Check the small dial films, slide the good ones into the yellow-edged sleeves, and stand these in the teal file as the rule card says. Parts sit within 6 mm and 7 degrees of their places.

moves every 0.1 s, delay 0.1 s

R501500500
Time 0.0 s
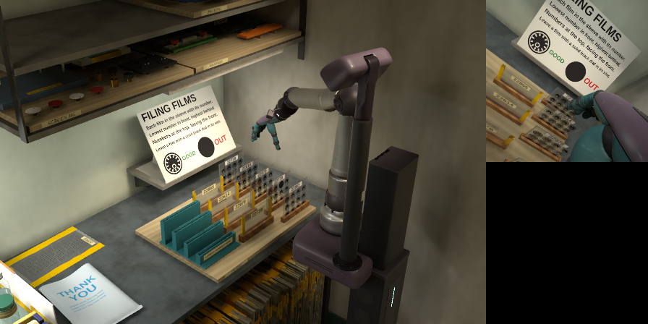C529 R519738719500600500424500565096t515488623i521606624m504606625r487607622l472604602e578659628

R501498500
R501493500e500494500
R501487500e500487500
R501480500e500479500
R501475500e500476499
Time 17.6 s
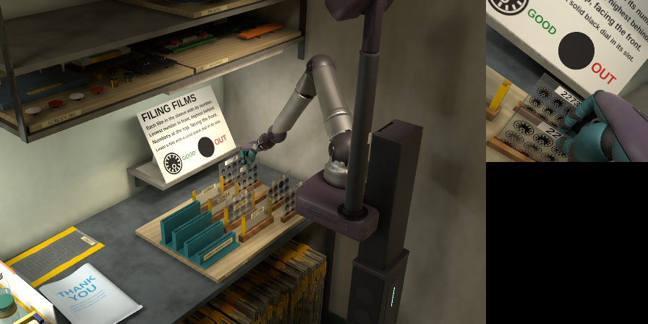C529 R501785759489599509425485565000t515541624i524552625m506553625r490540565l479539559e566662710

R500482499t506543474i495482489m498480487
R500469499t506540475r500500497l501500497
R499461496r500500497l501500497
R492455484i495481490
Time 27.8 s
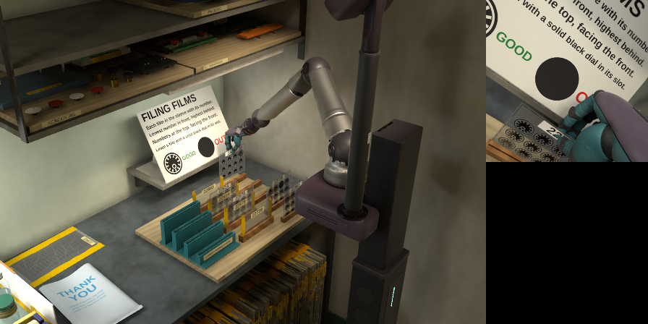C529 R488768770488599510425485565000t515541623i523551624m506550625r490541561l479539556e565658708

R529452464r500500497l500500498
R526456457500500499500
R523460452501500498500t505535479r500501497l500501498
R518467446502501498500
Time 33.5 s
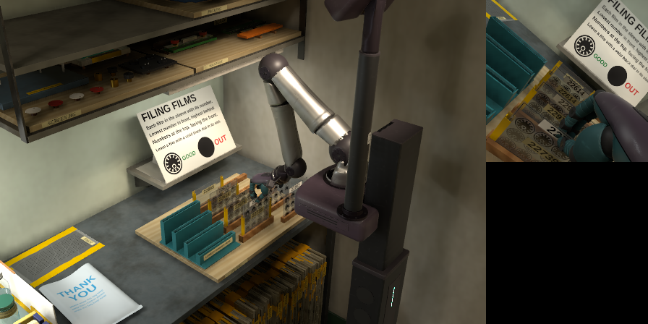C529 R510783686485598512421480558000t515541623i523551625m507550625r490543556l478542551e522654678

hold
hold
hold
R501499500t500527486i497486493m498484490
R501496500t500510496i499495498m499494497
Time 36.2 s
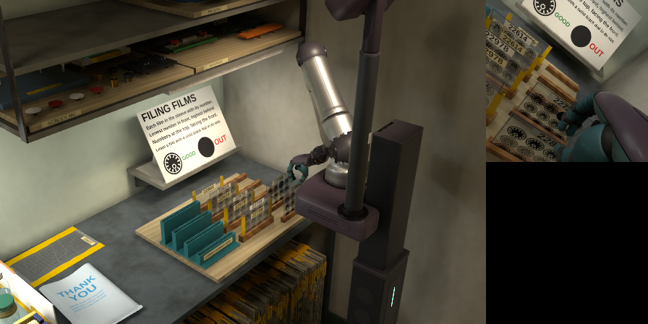C529 R549780717489599510425485564012t515533624i524559626m506560626r490541566l479539560e555649698

R500519499t500505500i500493500m500495500
R500514499t500505500i500493500m500495500
Rt500505500i500494499m500495500
Rt500505500m500494500
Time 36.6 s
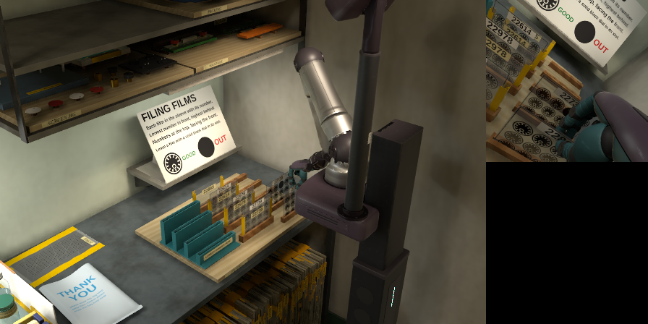C529 R549785717489599510425485564001t515538625i524553626m506555626r490541566l479539560e554655702

Rt501507498i499494498m500497498
Rt503523490i496486495m499490494r500500498l500500498
Rt505537479i493479490m499484489r500500497l501500497
R501495500t506540475i492477488m498482489
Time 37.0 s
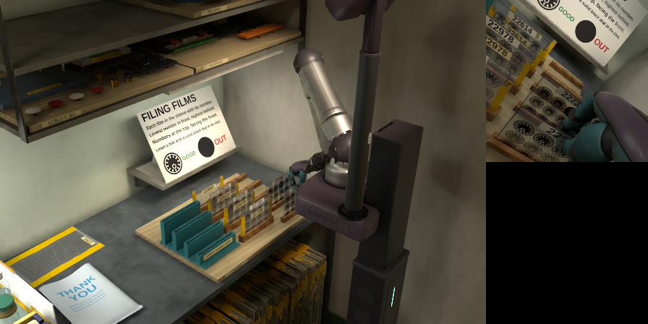C529 R549785717489599510425485564000t515541624i525551626m506552625r490541565l479539559e553655702

R501487500t506541475i492476488m499482489r500500497l501501497
R501476500r500500497
R500467499t506539475i492476487l500500497
R497457501t507540475r500500497l500500498
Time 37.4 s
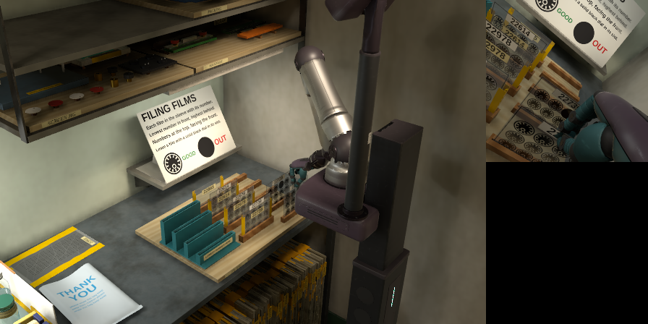C529 R549780717489599510425485565000t515541624i524550626m506551624r490541561l479540556e555647697

R492448504
R485443508t507540475i492477488r500501497l500501498
R478442511
R470446511
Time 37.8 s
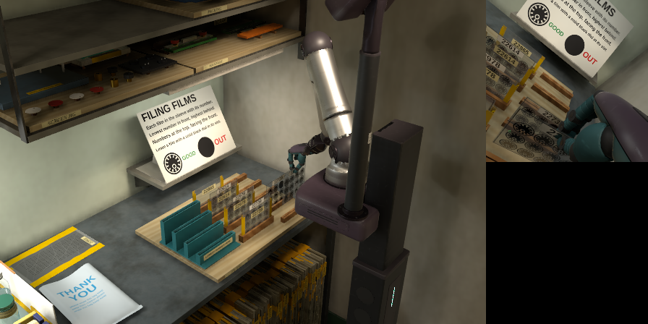C529 R546762719489599510425485564000t515542624i524550626m506551625r490541558l479540553e559629678

R461452510501501499500r500501498l500501498
R452463506502501499500
R444476501504501498500
R439488497504502498500
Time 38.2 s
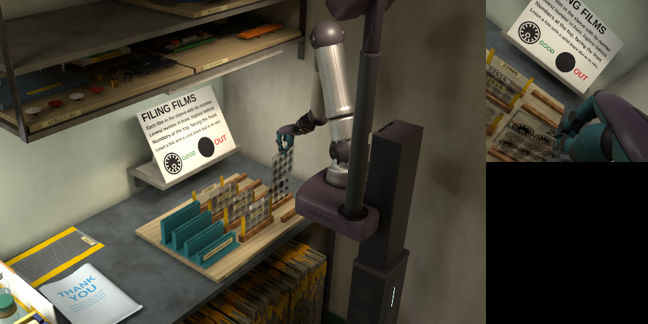C529 R531746723490599511425485565000t515541624i525550626m506552625r490542556l478541551e561621662

R436495495505502498500
R436499495505502498500
R436500496505501498500
R436499498505501498500
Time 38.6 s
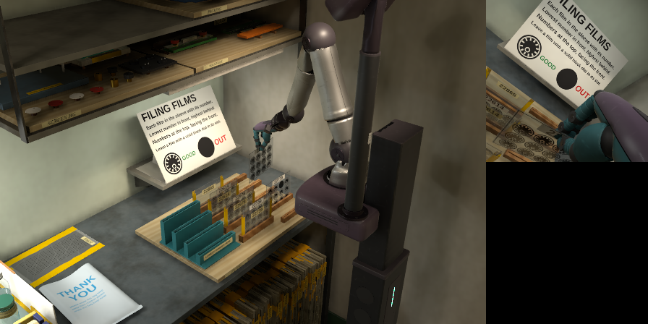C529 R509745722493598517426483566000t515541624i525550626m506552625r490542556l478541551e550622656

R436499500504501498500
R436499501503501499500
R437500503502501499500
R438503505502501500500
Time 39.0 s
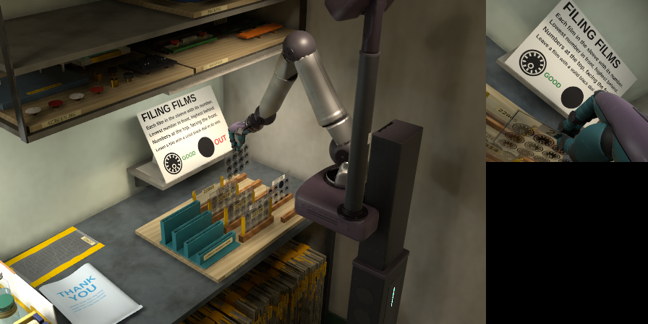C529 R483745722496598521427483566000t515541624i525550626m506552625r490542556l478541551e535628650

R440508506
R450513506
R467518504
R484516503
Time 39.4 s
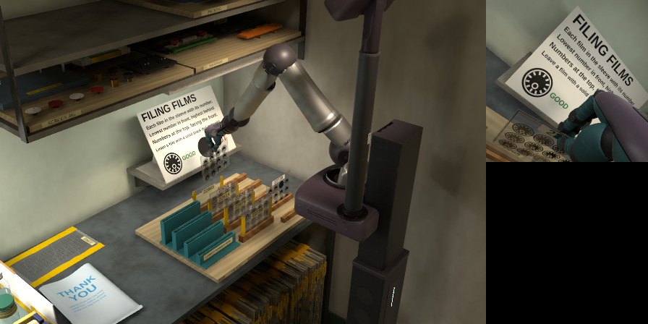C529 R465748724496597522427482566000t515541624i525550626m506552625r490542556l478541551e522637648

R495510501
R500503501
hold
hold
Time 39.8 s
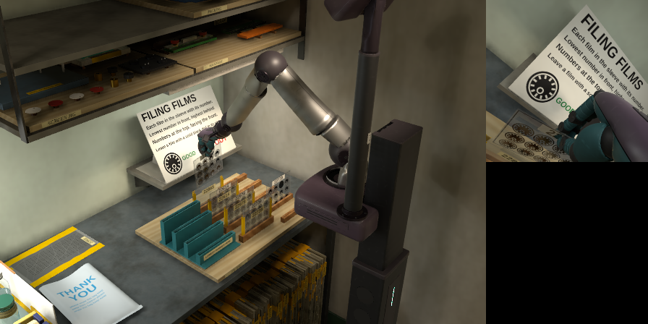C529 R463752724496597523427482566000t515541624i525550626m506552625r490542556l478541551e520640648

hold
R500503501498505498500
R499506501497510496500
R499508501497509497500
R499508500
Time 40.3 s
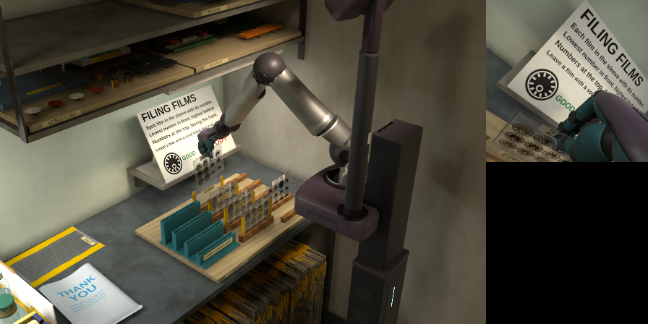C529 R462753724500598520431485571000t515541624i525550626m506552625r490542556l478541551e516643645

R498506504
R495504506500500500500
R495506506500499500500
R497509503500498500500
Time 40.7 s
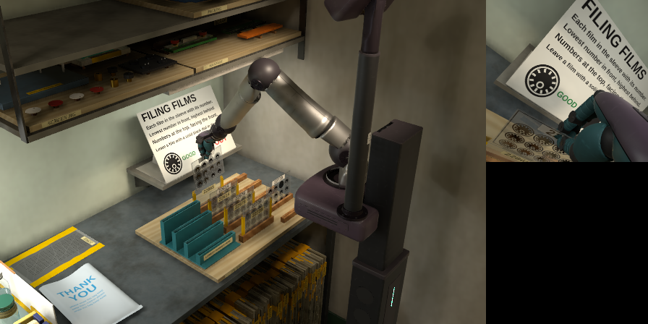C529 R460756726501598520433486573000t515541624i525550626m506552625r490542556l478541551e514645646

R500508501500498500500t508541475r500501500l500501500
hold
hold
hold
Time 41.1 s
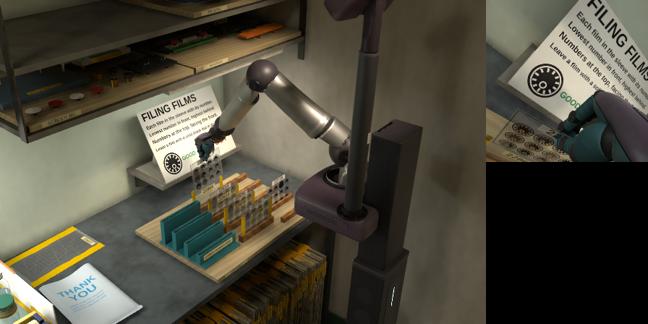C529 R460758726501598520432486572000t515541624i525550626m506552625r490543556l478542551e514646648

R500503499499498501500
R498506498499497501500
R498508498498497502500
R500507498497498502500
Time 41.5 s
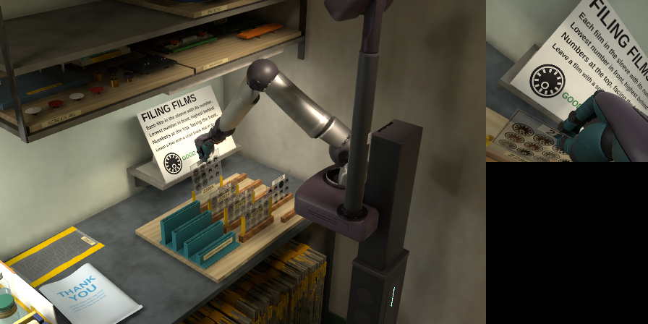C529 R459760726500598519430487570000t515541624i525550626m506552625r490543556l478542551e514647650

R503508500496499503500
R507508503496500504500
R509512506495500505500
R510517508494500506500
